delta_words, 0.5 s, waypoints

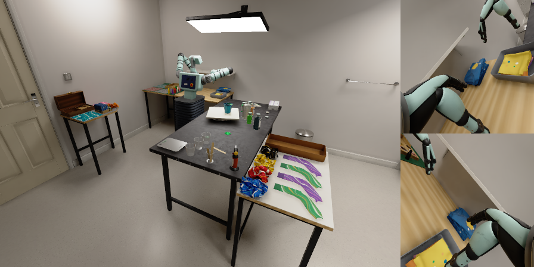R 215 593 2930, 7 98 20, 29 -21 93, 81, tips 13 -11 103, 18 87 105, 3 90 105. L 20 604 3039, 16 98 10, -84 19 -51, 81, tips 13 10 103, 18 -89 104, 3 -89 106. Base. Camera 1615, 0 45 89, 100 0 0

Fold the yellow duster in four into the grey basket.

R left 43 up 1 near 3 tipaway 2 cw 12 tipright 1t500500500i500502500m500500500 L left 40 up 1 away 20 ccw 9 tipright 1t500500500i500501501m500500500 B500500500
